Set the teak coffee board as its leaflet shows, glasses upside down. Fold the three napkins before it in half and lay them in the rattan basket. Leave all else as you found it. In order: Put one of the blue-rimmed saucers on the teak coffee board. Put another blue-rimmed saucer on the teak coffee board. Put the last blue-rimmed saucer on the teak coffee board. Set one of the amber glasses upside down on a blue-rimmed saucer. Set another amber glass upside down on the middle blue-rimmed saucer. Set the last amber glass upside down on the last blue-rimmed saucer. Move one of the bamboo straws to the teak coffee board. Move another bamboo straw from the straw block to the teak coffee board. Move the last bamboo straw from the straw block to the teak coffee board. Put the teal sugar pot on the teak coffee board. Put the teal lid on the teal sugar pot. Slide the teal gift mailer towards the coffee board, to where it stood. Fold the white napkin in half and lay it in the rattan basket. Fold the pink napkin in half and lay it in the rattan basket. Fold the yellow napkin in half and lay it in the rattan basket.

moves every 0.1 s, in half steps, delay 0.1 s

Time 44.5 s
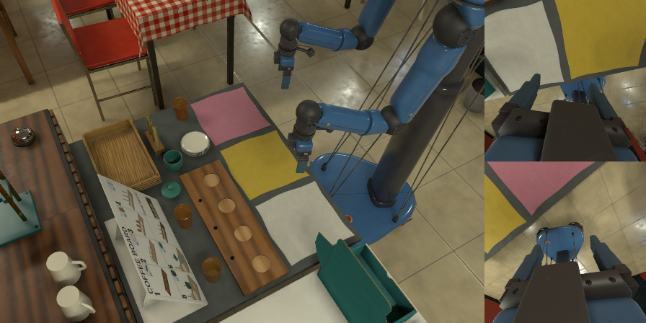C554 R551795569500600500494500600094e623760592 L558795470500600500494500600094e632761486

hold
B502500502
B506500508
B512499516
B518499524
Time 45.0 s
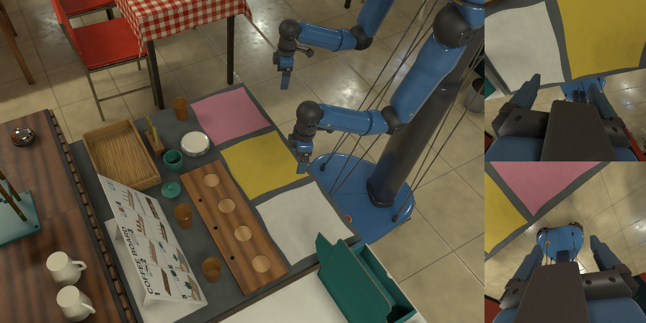C554 R548795566500600500491500600094e620760591 L558795467500600500491500600094e631761486

B523499531
B528499537
B531499542
B533499545
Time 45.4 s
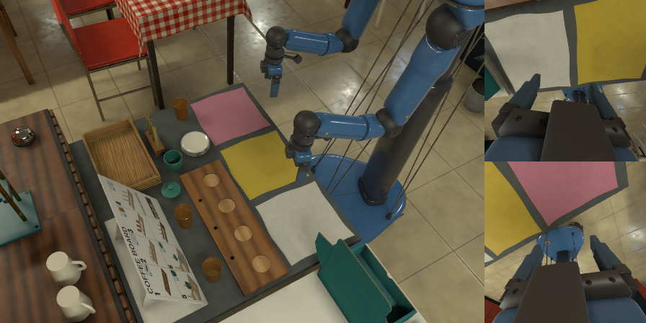C554 R532795551500600500478500598094e603760585 L554795454500600500478500598094e626761482

B535500547
B536500548
B534499547
B533499545
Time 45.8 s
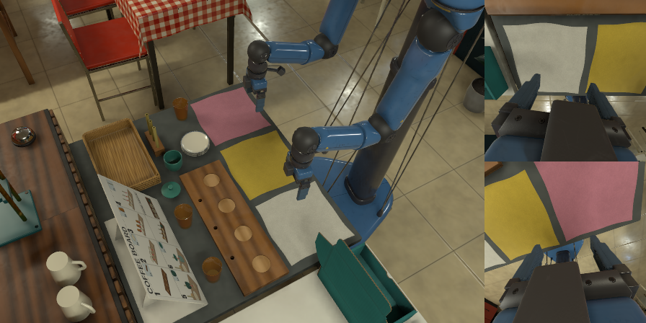C554 R518795533500600500466500594094e582760575 L553795439500600500466500594094e620761476

B531499541
B527499536
B522499530
B517500524
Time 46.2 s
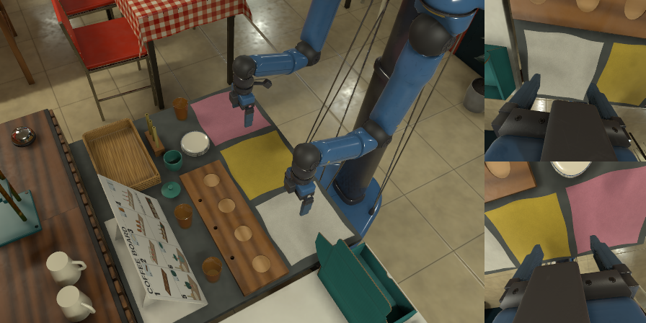C554 R508796516500600500456500590094e567760565 L553795427500600500456500590094e616761471

B511500516
B505499508
hold
hold
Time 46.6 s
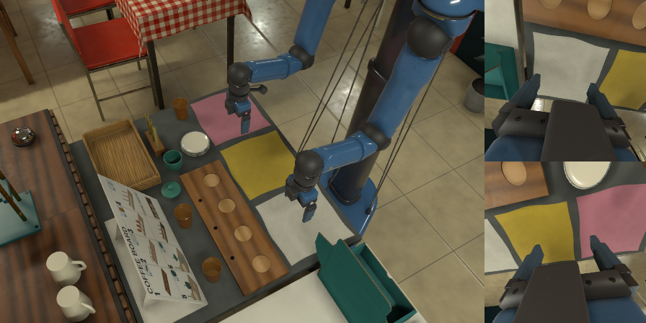C554 R506795511500600500453500588094e563760562 L554795423500600500453500588094e615761469

hold
hold
hold
hold
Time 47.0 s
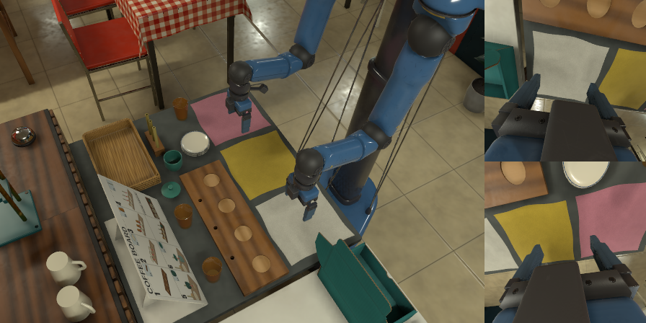C554 R507795511500600500453500588094e563760562 L554795424500600500453500588094e615761470

hold
hold
R499496502497506500500 L491490498499500502500
R496492502493512502494 L482478494498500506500
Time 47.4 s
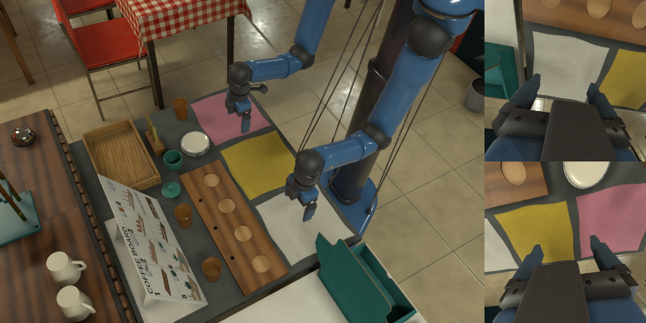C554 R506795511500600498456501590094e563760562 L553794423499600499453500588094e615761469

R492488504489518504500 L470468490496502509500
R491484506486522505489 L461460488494502511500
R491484506485524504500 L458456489494502511500
R491484506484526505496 L460456487494502511500
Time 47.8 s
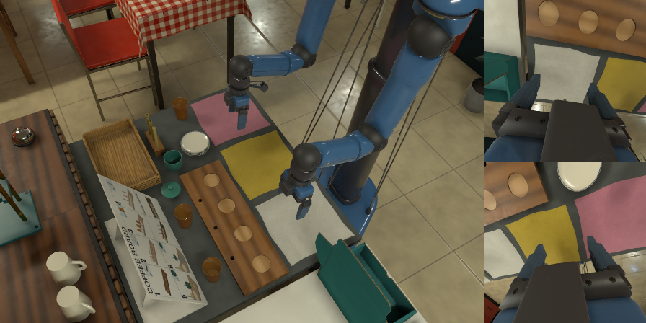C554 R504792512496599490469509595083e566761565 L546786421492600496454500589094e610760466

R491482506484526505500 L458454486494500511500
R490482507485526504496 L458454486496500512500
R490484507486524505500 L460456487496502512500
R489484504485524506495 L460456487493502512500
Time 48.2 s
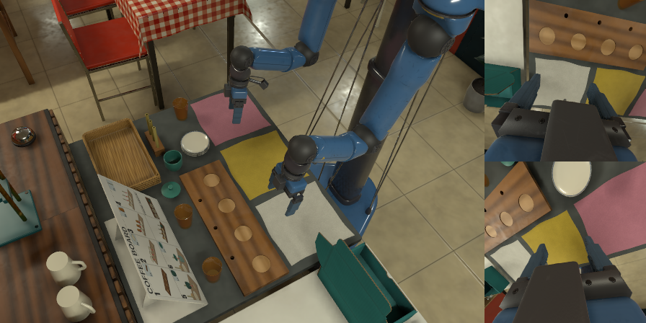C554 R502788513489597479488519597075e569761568 L537776418483598493455499589094e604757462

R491482506484526505500 L458454489493502512500
R490482507485526504496 L458454489494502511500
R490484507486524505500 L458456489494502511500
R488482506485524506496 L458456486495502514500
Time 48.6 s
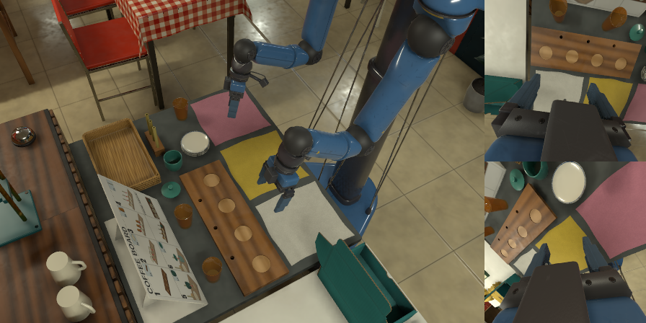C554 R500784515481594471506530595066e572762571 L527766415475596488456500590094e597755459

R488482506484526505500 L460456487495500514500
R490482507485526504496 L460454487494500511500
R490482507485524504500 L460454487494502511500
R488482509485524506495 L460456487494502511500
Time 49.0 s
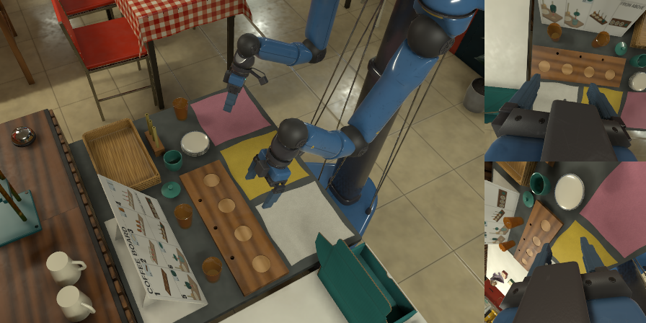C554 R497780516472589465523542588058e576762574 L518756412466593485457499590094e591751455

R488482509485526506500 L460456487494502511500
R490482507484526505496 L460454487495502514500
R490482507485524504500 L458454489495502514500
R488482509486524505496 L458454489494500511500
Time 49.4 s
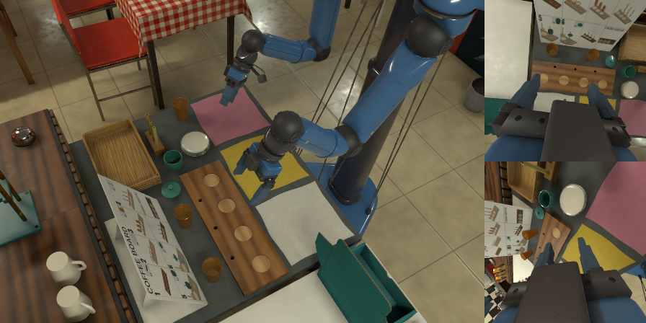C554 R495776518461584461537553576049e581762576 L509746409457589481458499591094e585747452

R488482509485526506500 L460454487494500511500
R488482509484526505496 L460454487493502512500
R488482509484524505500 L460454487493502512500
R488482509486524505495 L460454487496502512500
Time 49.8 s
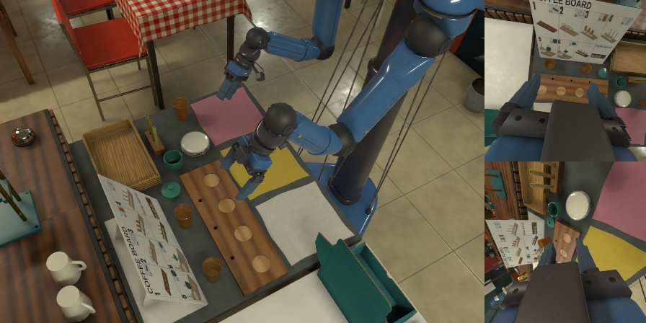C554 R492772520449576460549564559036e585761578 L498735406449583477459500591094e579742449

R488480509486526505500 L460452487496502512500
R488482509484526505496 L460454487493502512500
R489482512484526505500 L458454489493500512500
R490482510486524505500 L460456490494500511500
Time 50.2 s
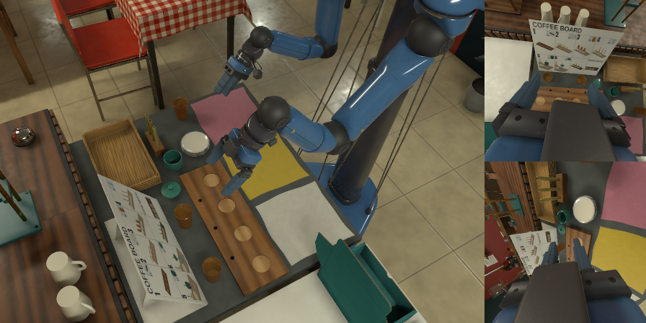C554 R489768522439570463557571540032e587761580 L489725403442577475460500592094e573737447

R492486507489518504500 L469462491496502509500
R494490505492514504500 L478474493497502508500
R496494505496508502500 L491486496
R499496502497502500497
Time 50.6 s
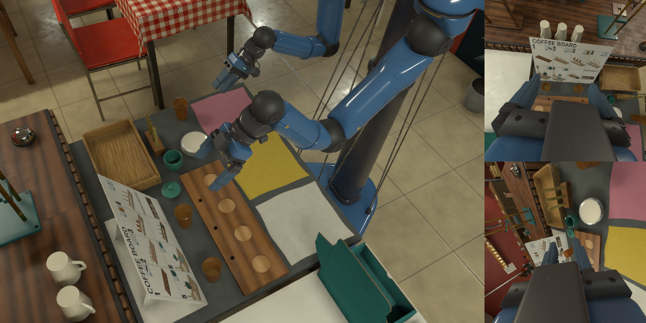C554 R488766523434567465559574532032e589761581 L485720402439574474461500592094e570734446

R500498500500500500497
L500500500
R500500500500500500500
hold
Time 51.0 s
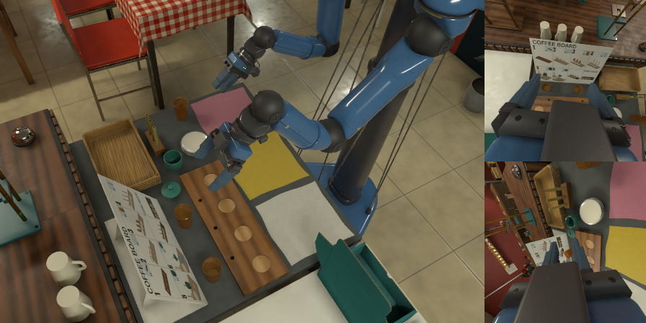C554 R488766523434567465559574532029e589761581 L485720402438574474461500592094e570734445

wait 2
R502502501 L500502500
R502510501e500510500 L500510500e500510500
R500520500e500522500 L502520501e500522500
R500530500e498534499 L502530501e500532500
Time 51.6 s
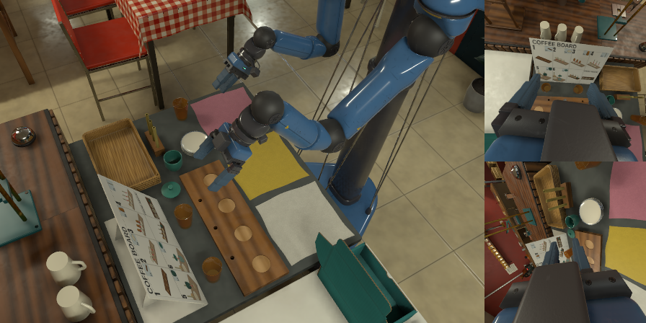C554 R488768524434567465559574532029e589763581 L485722402438574474461500592094e570736446

R498538499e500540500 L500538500e500540500
R500548500e503542502 L498548499e503546502
R500550500e503540502 L500550500e503546502
R500548500e503540502 L502548501e503544502
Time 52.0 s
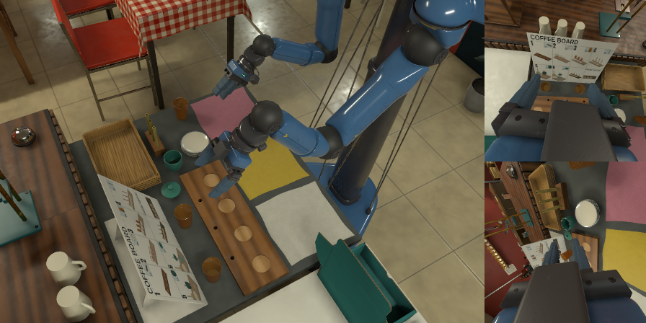C554 R488778523434567465559574532029e589772581 L485732402438574474461500592094e570746446

R500538500e500540500 L502538501e500540500
R502536501e500540500 L500536500e498540499
R500538500e500540500 L500538500e500540500
R500542500e502540501 L500542500e502542501
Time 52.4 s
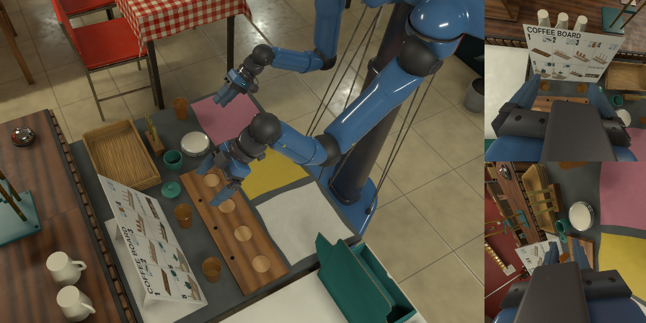C554 R488787523434567465559574532029e589781581 L485741402438574474461500592094e570755446

R501538498e500540500 L500540500e500540500
R501538498e500540500 L500540500e500540500
R500536500e500540500 L500536500e498538499
R502538501e500540500 L502536501e500540500
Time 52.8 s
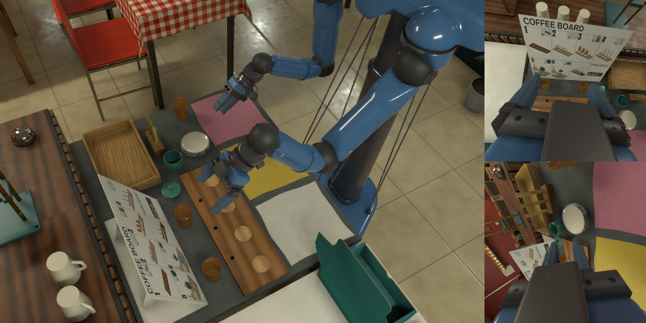C554 R488796523434567465559574532029e589790581 L485750402438574474461500592094e570764446

R500538500e500540500 L502538501e500540500
R500542500e500540500 L500542500e502540501
R500540500e500540500 L500538500e500540500
R500540500e500540500 L501538498e500540500
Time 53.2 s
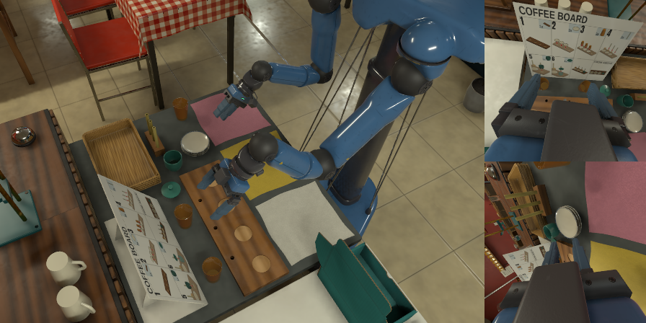C554 R488806523434567465559574532029e589799581 L485760402438574474461500592094e570773446

R500538500e500540500 L500538500e500540500
R502538501e500540500 L500540500e500540500
R502534501e498540499 L500534500e498538499
R500526500e495540496 L500524500e495532496
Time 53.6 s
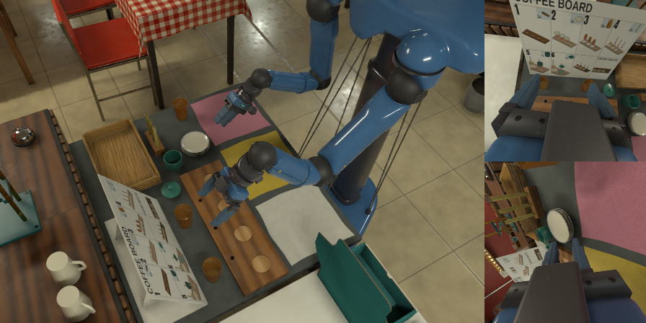C554 R488813523434567465559574532029e589808581 L485768402438574474461500592094e570781446

R500514500e495526496 L500514500e497520498
R500504500
hold
hold
